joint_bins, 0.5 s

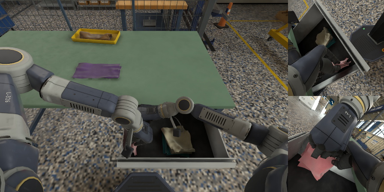R joints 50 56 -104 100 107 -39 -62, 368 34 821, 0 44 -90, 0 90 44, 0, tips 16 36 125, 21 52 126, 4 49 126, -13 47 122, -28 49 109. L joints 20 92 -111 117 80 -58 8, 285 34 821, 0 41 -91, 0 91 41, 4, tips 14 -32 125, 21 -47 124, 4 -53 126, -12 -48 122, -28 -49 110. Torso joints 516. Base. Head 0 52. Camera 108 0 1370, 61 0 -79, 0 -100 0

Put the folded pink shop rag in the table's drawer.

147 123 121 124 139 117 104 0 128 128 128 128 128 128 128 128 128 128 128 128 128 128 128 107 120 124 114 120 131 139 0 128 128 128 128 128 128 128 128 128 128 128 128 128 128 128 129 128 128 128 128 128
